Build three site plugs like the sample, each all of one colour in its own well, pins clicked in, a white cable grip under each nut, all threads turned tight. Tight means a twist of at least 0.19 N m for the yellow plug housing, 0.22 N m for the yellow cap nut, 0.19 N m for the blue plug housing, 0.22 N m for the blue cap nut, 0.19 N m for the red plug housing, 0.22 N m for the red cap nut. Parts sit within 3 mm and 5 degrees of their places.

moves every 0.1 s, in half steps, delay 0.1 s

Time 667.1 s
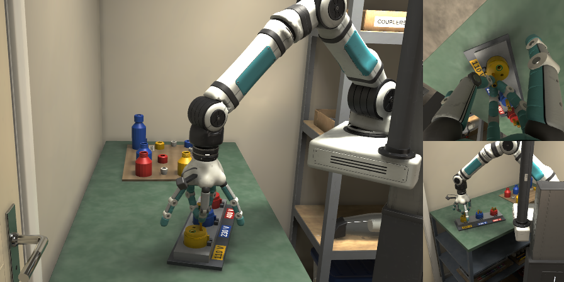C516 R499619504498600504488495599004t500491645i589471645m507509645r494509646l411471645e568496549

R502538501t500533469m481473473
R502528501
R503518502
R503518502501500498500
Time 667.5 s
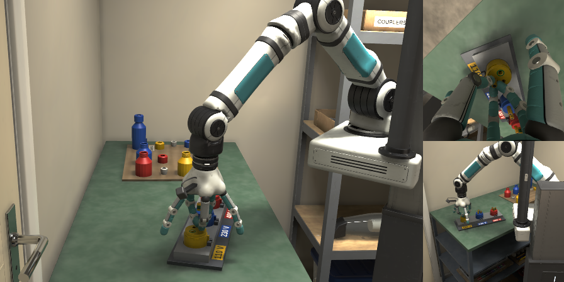C516 R499624504498600504488495599004t500492644i589471645m506510645r494509646l411471645e566498548

hold
hold
R502508504t500526479m485479481r516478480
R500500503t500510494m494492495r506492495
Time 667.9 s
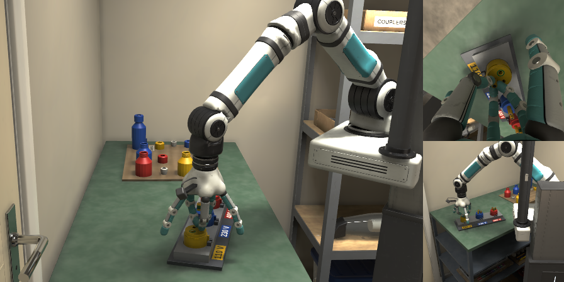C516 R499624504498600505488495599004t500492644i589471645m507510645r494509646l411471645e566499547

R500500503t500500499m499500500r500500501
Rt500500499m500501500r500501500
R502500504t500500499r500500499
Rt500500499m501500499r500500498
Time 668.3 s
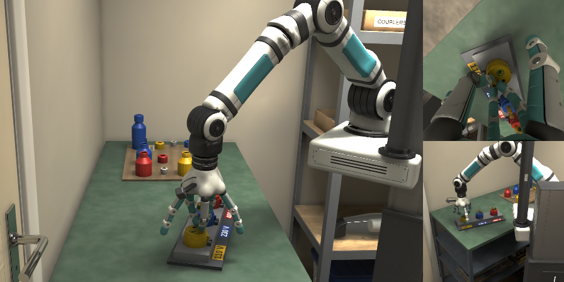C516 R499624504499600505488495599008t500489645i589471645m507511646r493510647l411471645e566499548

Rt500498500m502502499r499502499
Rt500497499
Rt500498500m502502500r499502500
Rm500501500
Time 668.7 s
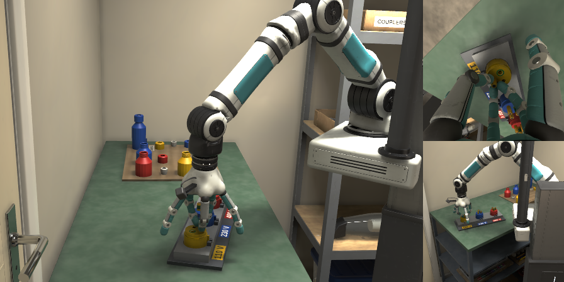C516 R499624505499600505488495599012t500487644i589471645m509513645r492512646l411471645e566498548

R502496501t500498501i510497495m500500501r498502500l490497495
R502482501t500497502i513496492m501501501r498502501l487495492
R501462506i513496492l484494489
R500434526500504500500i511496492l486495489
